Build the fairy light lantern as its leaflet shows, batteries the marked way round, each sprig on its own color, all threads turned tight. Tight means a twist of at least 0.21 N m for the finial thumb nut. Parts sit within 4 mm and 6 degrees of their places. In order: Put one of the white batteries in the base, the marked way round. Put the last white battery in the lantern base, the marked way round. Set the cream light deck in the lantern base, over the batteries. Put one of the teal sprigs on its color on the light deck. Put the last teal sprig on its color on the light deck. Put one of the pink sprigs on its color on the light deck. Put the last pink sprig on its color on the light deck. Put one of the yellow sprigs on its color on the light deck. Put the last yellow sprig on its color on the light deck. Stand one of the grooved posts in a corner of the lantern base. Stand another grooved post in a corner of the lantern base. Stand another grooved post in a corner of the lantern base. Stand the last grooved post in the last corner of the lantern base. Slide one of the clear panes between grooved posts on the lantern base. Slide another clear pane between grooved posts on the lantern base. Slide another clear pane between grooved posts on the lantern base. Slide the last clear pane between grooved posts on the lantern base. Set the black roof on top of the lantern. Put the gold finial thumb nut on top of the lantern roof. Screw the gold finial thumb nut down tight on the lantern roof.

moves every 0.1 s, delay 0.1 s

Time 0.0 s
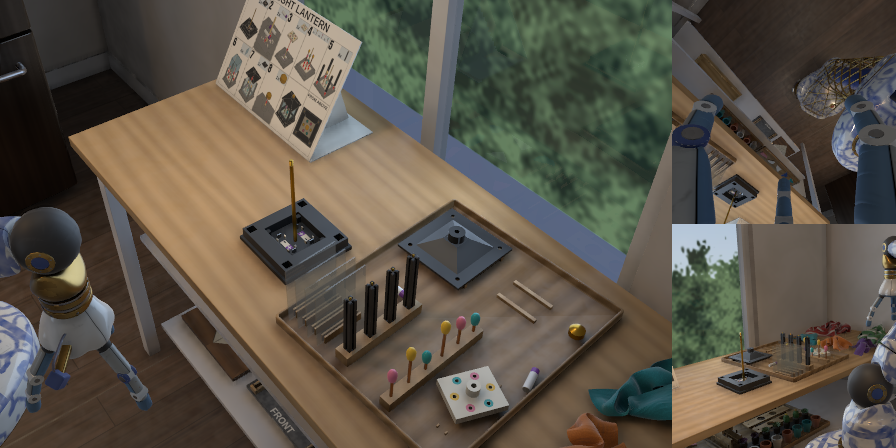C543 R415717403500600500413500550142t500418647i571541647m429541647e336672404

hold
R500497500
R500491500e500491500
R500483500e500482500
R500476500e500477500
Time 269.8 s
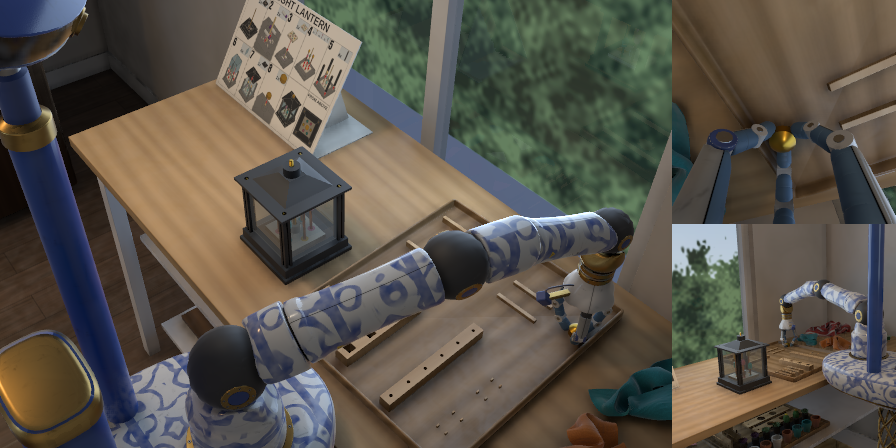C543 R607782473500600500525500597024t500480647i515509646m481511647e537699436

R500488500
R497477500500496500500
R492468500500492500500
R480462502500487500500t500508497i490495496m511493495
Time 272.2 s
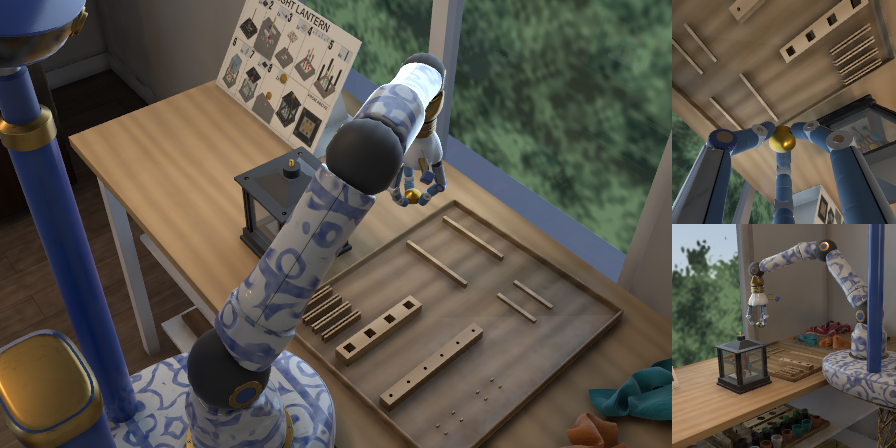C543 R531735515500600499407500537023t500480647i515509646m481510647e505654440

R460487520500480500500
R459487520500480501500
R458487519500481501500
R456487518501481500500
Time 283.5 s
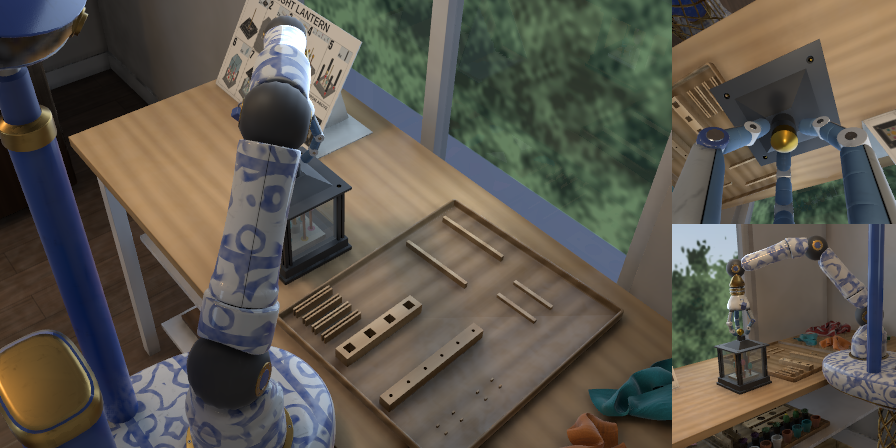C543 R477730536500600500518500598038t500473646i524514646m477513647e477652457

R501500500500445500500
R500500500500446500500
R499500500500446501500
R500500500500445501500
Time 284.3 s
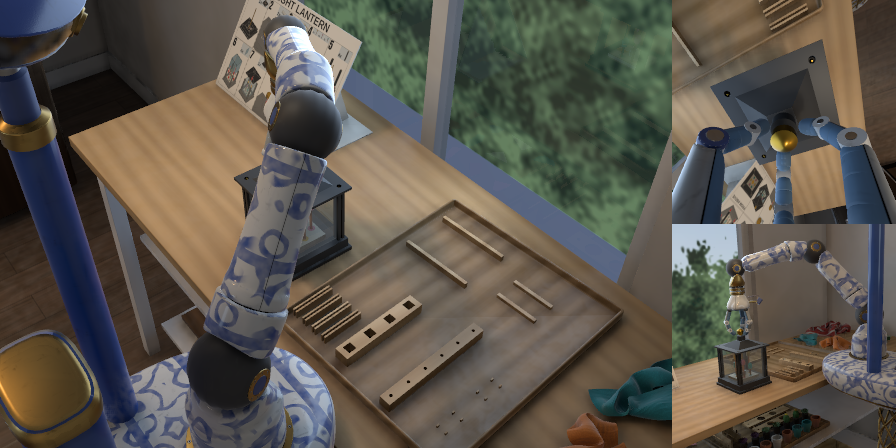C543 R477730536500600499400500505038t500473646i524514646m477513647e488655457

R500500500501445500500
R500500500501445500500e515509501
R501500500500446500500
R501499500500446500500
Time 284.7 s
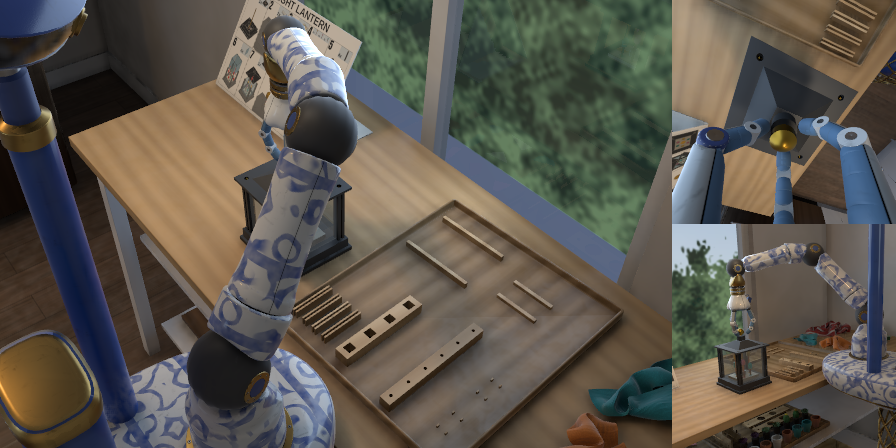C543 R477730536501600500420500440038t500473646i524514646m477513647e492658457

R500499500500445501500
R500500499500449501500
R500500499500468500500
R500500500500488500500
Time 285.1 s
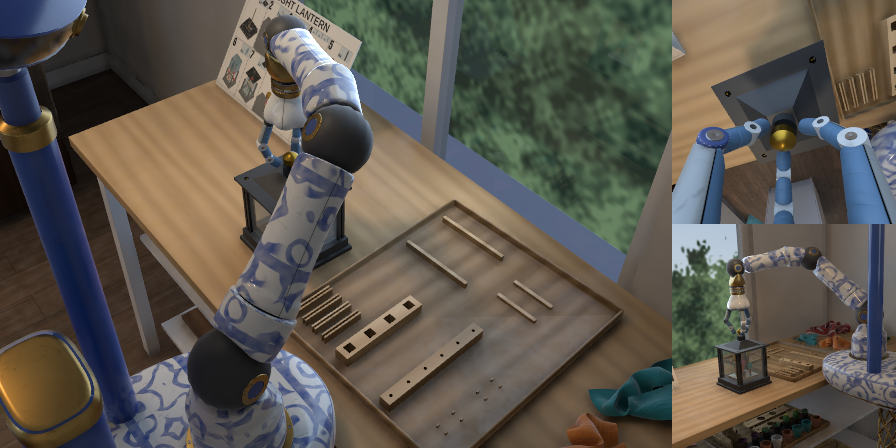C543 R478730536500600499482499402038t500473646i524514646m477513647e497662458

R499500500500498500500
Rt500502500i499499500m502499500
Rt500504500i497498500m504498500
Rm504498500
Rt500504500i497498500m504498500
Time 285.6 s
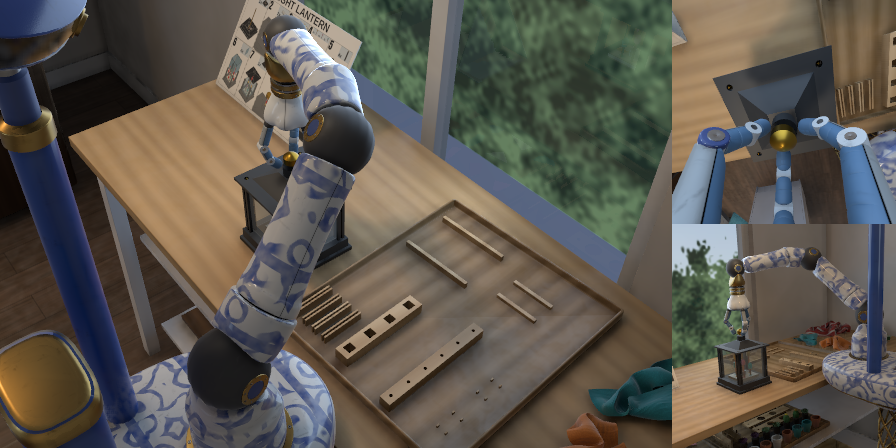C543 R477730536500600499486499401035t500475646i523513646m478512647e497662458

Rt500504500i497498500m504498500
Rt500504500i497498500m504498500
Rt500499500i497498501m501500500
Ri497498501
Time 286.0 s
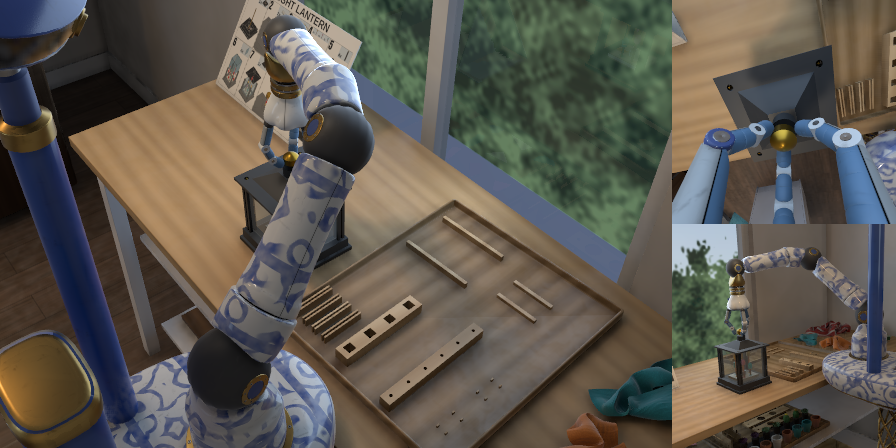C543 R477730536500600499486499401028t500478647i520511646m482511647e497662458

Ri496498501
Ri495498500
Rt500504499i495497498m506497498
Rt500510496i488493493m513493494
Rt500515493i482490488m520489489
Rt500510496i486493492m514492493
R500499500501503500500
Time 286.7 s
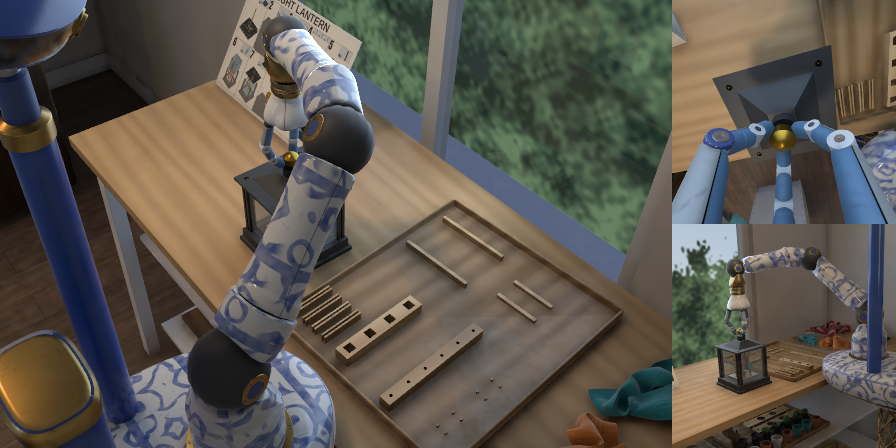C543 R477730536500600499486499401024t500479646i516509647m483510646e497662458

R500499500500522500500i487493493
R500499500500543500500
R500499500500553500500t500510496i486492492m515493493
R500499500500555500500t500511495i483491491m516491491
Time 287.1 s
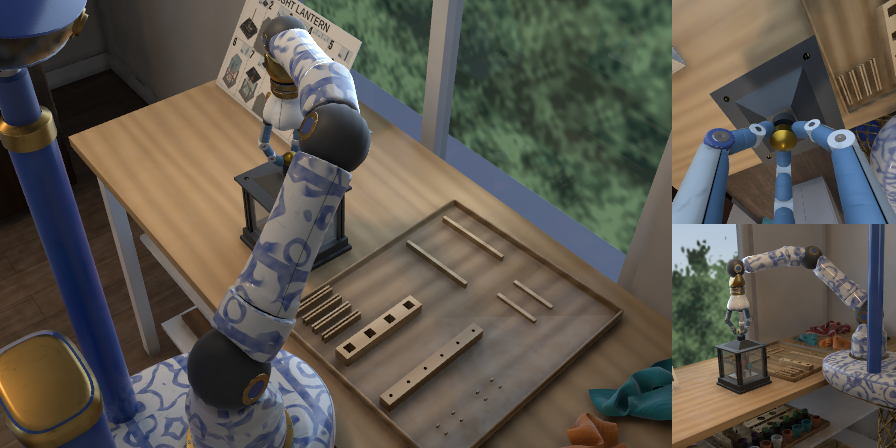C543 R477730536500600500457500410024t500479646i517509646m483510646e495660458

R501500500499555500500t500513494i481490489m518490490
R501499500499555499500t500514494m519490490
R501499499499555499500
R500499499500556500500i481490489e491494499
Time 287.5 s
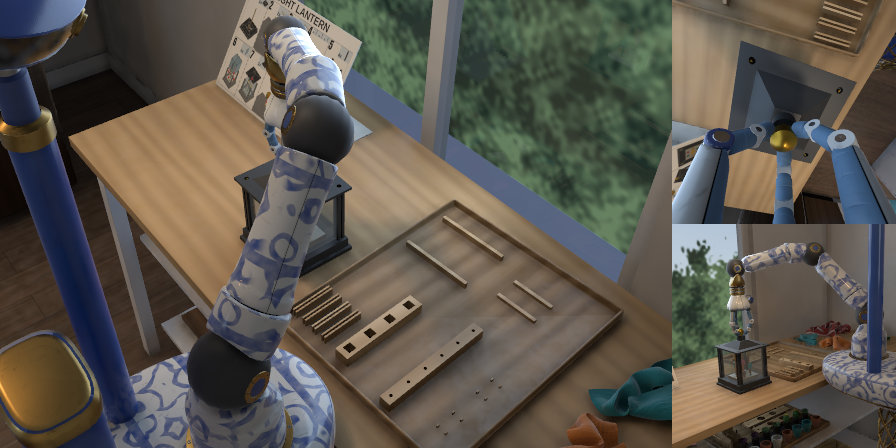C543 R477730537500600500405500468023t500480646i516509646m483510646e490657457

R500499499500556500500
R500499499500555500500
R500499499499555500500
R500499499499555500500
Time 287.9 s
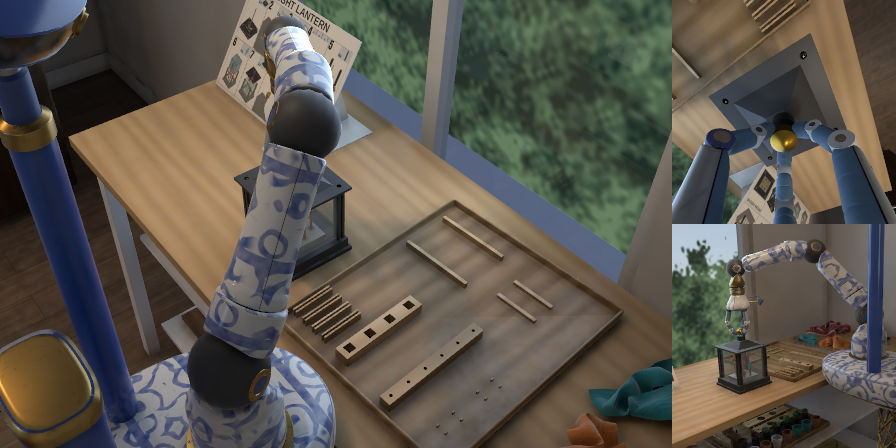C543 R477730537500600500412500547023t500480646i516509646m483510646e485654457

R500499499499555500500
R500499499500555499500
R500499499500555499500
R500499499500555500500
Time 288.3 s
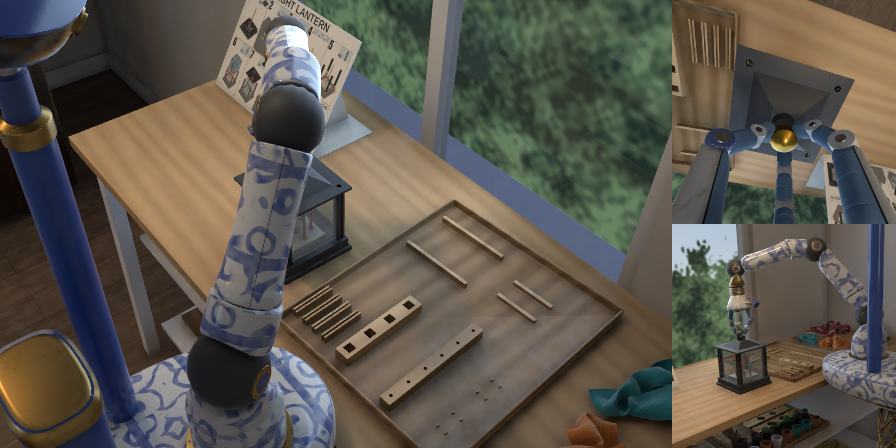C543 R477730537501600500482500598023t500480646i517510646m484510646e479652457

R500500499500555500500
R499499499500555500500
R499499499499555500500
R500500500499555500500
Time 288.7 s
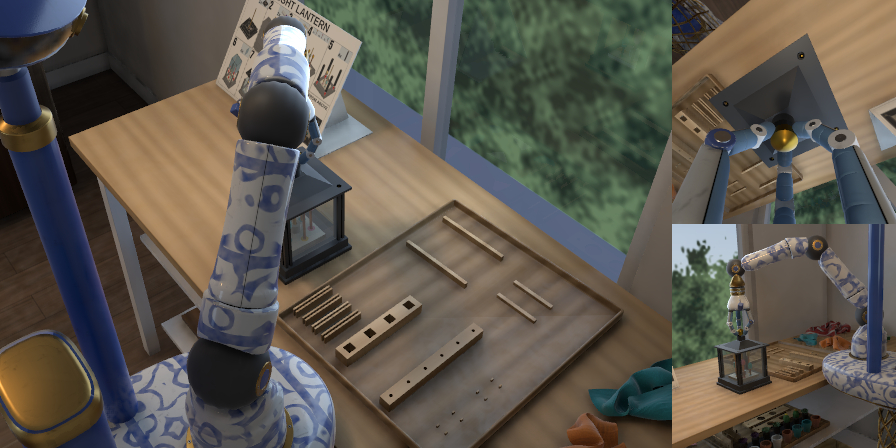C543 R477730536500600500558500581023t500480646i517510646m484510646e475651457

R500500500500556500500t500512494i481491490m519490489
R499499499500555500500i480491489
R499499500500555500500
R500499500500555499500
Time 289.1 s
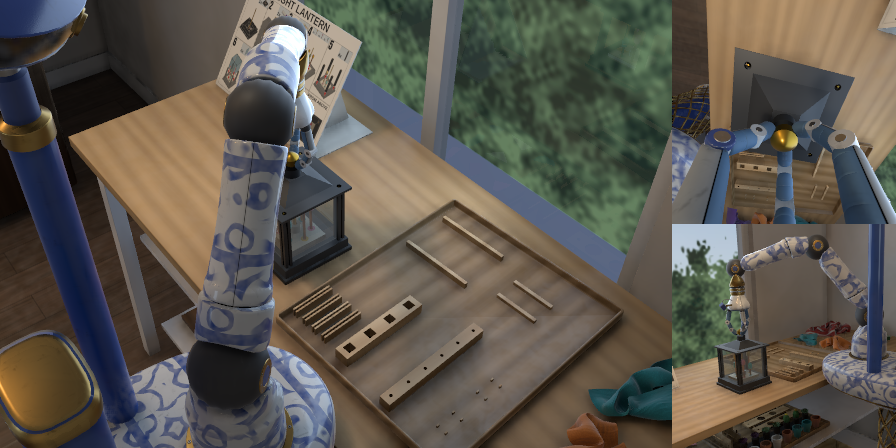C543 R477730536500600499599500514023t500480646i517510646m484511646e470651458

R500499500500555499500
R500500500500555500500
R500499500500555500500
R500499500500556500500
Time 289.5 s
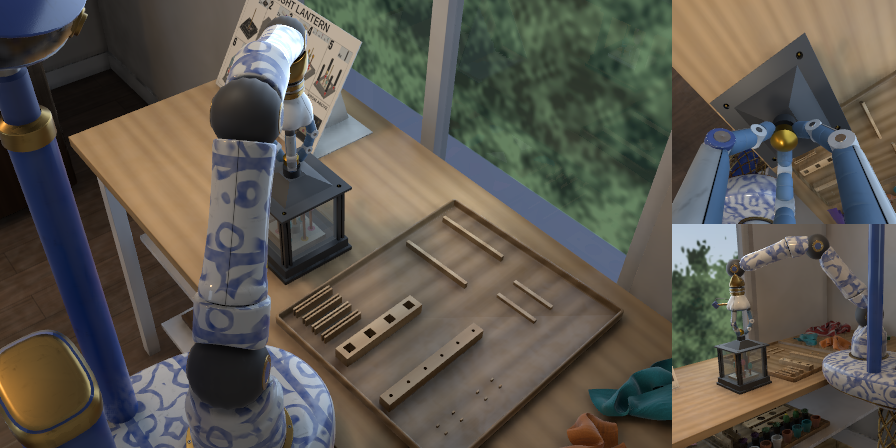C543 R477730536500600500585500447023t500480645i517510646m484510646e467650458

R500500500500556500500e494500501
R500499500500552500500
R500499500500533500500
hold
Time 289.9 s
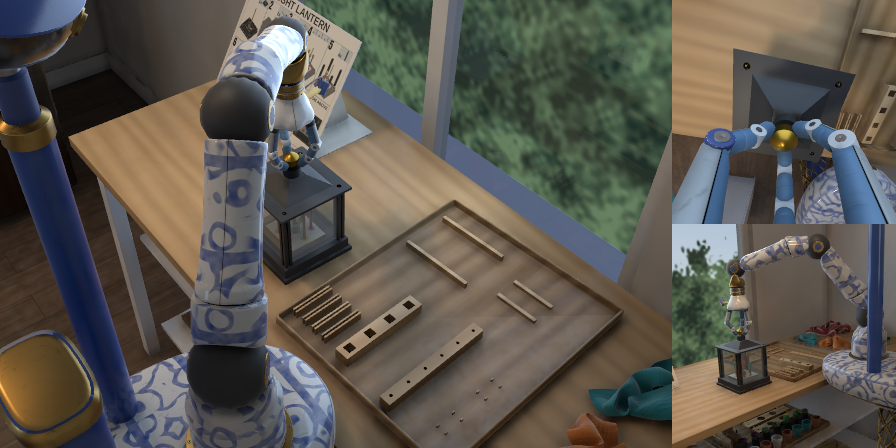C543 R477730536500600500515500401023t500480645i517510646m484510646e464650458

Rt501510496i483493492m516492491
Rt501508497i485495493m513493493
Rt501506498i489496495m510495495
R501500500t500502499i496498499m504498499
R501501500500497500500t500500499i501500500m500501500
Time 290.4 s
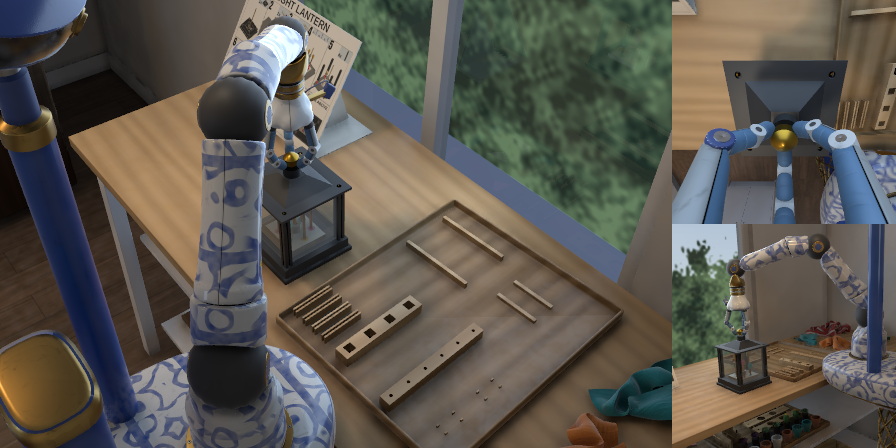C543 R477730536500600500511500401024t500479646i517510647m484511646e464650458

R501501500500478500500t500499500m499500500
R500501500500458500500t500498500i502501500m499501500
R500500500500447500500t500498500m499501500
R500499500500445500500t500496500i504502500m497502500
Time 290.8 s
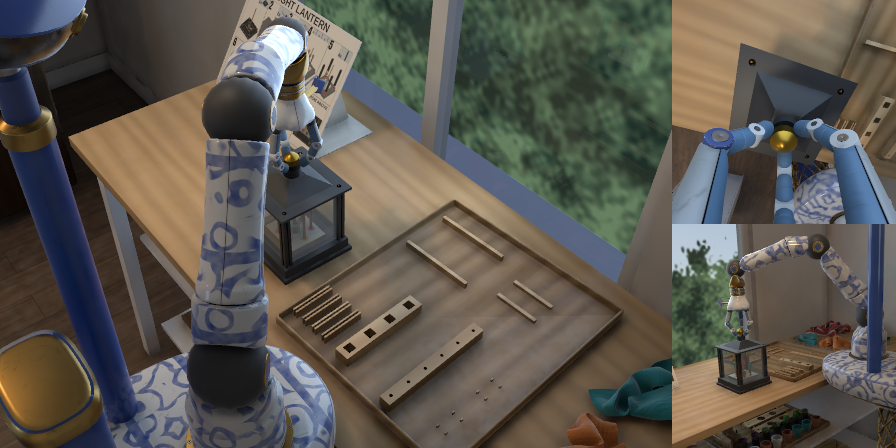C543 R477731536500600500549500413028t500478646i519511647m482512647e465651458

R500499500500445500500t500498500
R500500500500445500500t500498500i504502499m497502499
R500500500500446501500i502501500m497501500
R500500499500446501500t500498501i501501500
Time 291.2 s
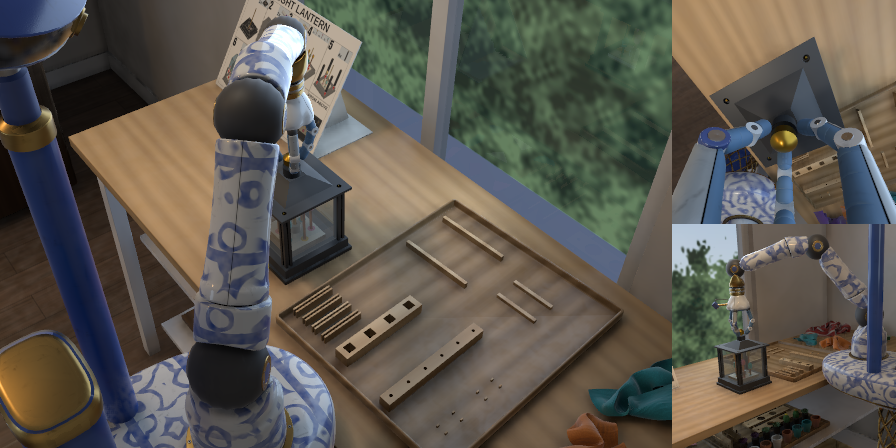C543 R477731537501600500597499475035t500475646i523513647m479513646e469651458

R500500499500445500500
R500500500501445500500
R500500500500445501500
R501500500500446501500
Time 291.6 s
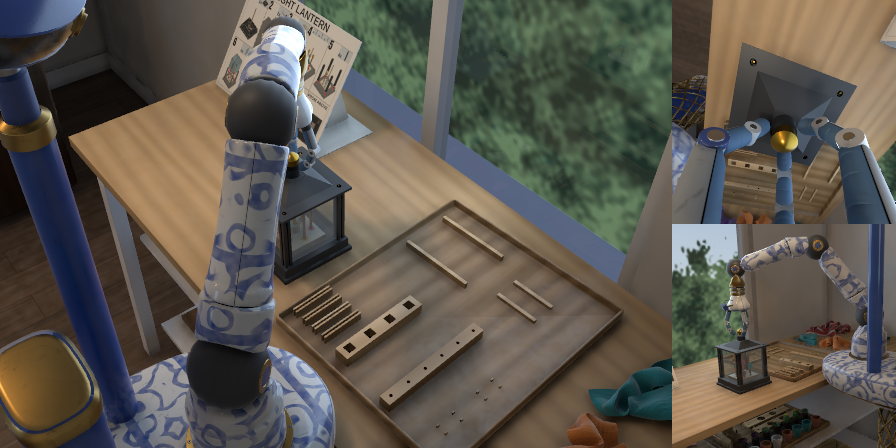C543 R477731536500600500580500560038t500473647i523513647m477514647e474651457

R500499500500445500500
R500499500500445500500
R500500500500445500500
R501500500500446501500e514503500
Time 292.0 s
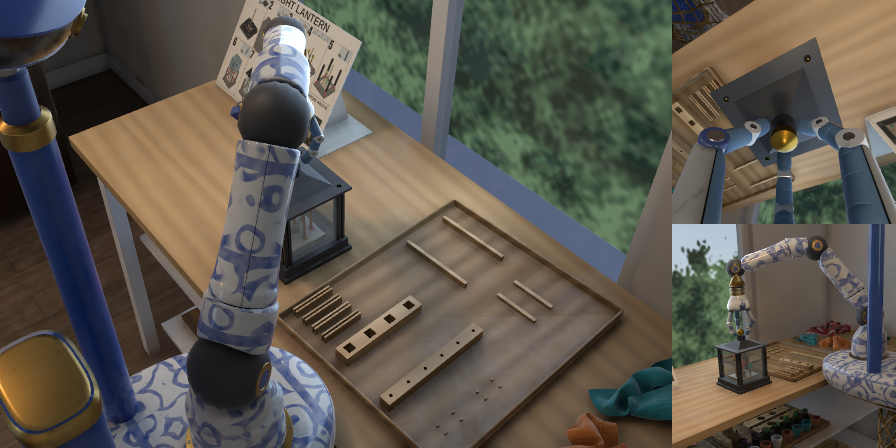C543 R477730537500600500523500597038t500473647i523513647m477514647e477652457

R500500499500446501500
R500500500500446500500
R500500500501445500500
R500499500501445500500
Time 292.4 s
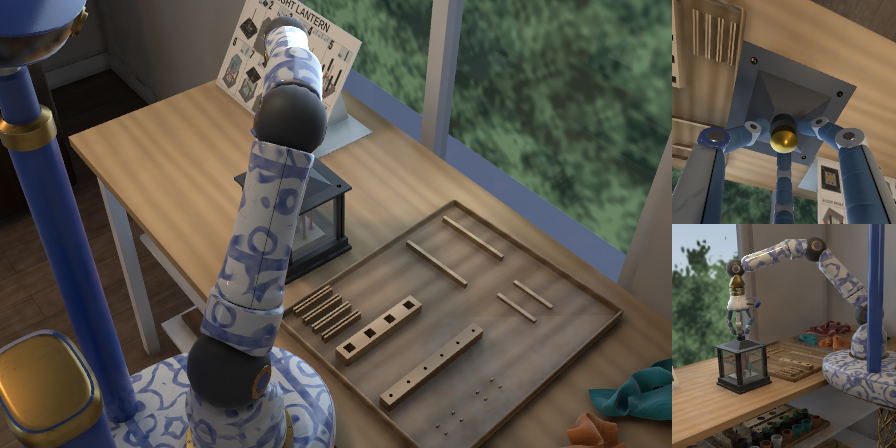C543 R477731537500600500438500579038t500473647i523513647m477514647e483653457

R500499499500445500500
R500500500500445500500
R500500500500446500500
R501500500500446500500
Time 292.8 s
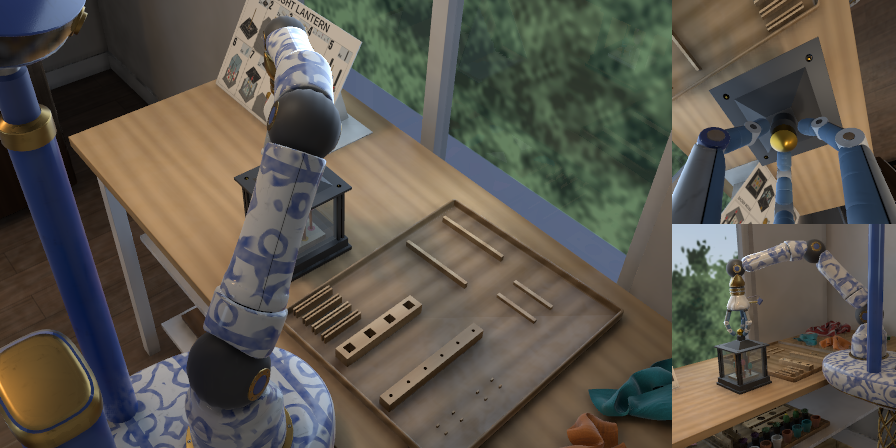C543 R477731537500600500402500520038t500473647i523513647m477514647e486655457

R500499500500445500500
R500500500500445500500e515509501
R500500499500446500500
R500500499500446501500
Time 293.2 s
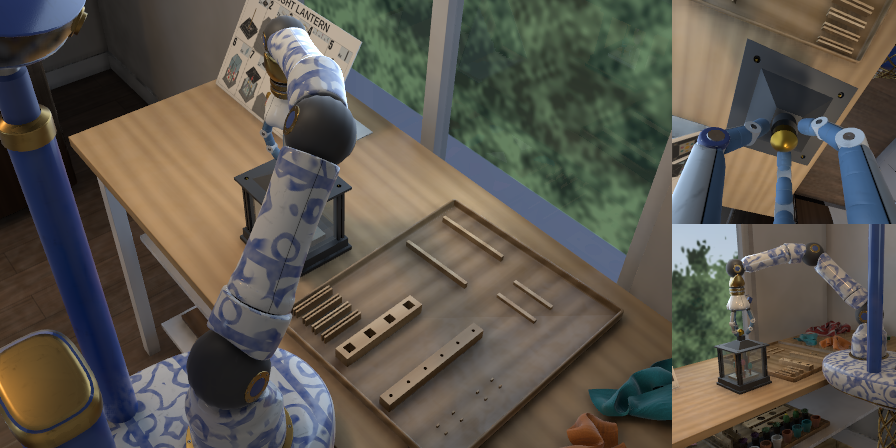C543 R477731536501600499417500444038t500473647i523514647m477514647e491658458

R500499500500445501500
R500500500501449500500
R500500500501467500500
hold
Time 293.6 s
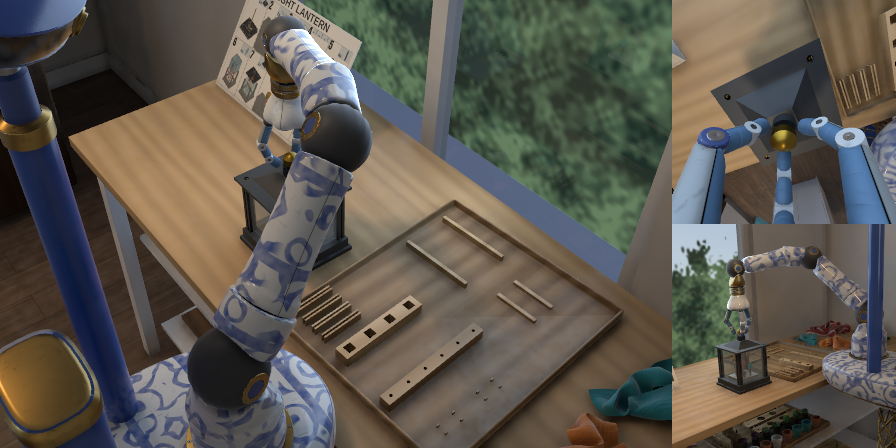C543 R477731537501600500477500403038t500473647i523513647m477514647e497661458

hold
Rt500503500i497498500m503498500
Rt500506500i496497500m505497500
Ri495497500
Rt500506500i495497500m505497500
